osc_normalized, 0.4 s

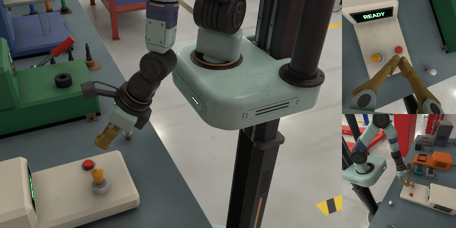R 340 48 126, 47 -27 -84, -50 -86 0, 0. Camera 419 617 608, -30 -74 -60, -93 38 -1

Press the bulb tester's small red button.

[0.174, -0.103, -0.149, 0.000, 0.000, 0.000, 1.00]
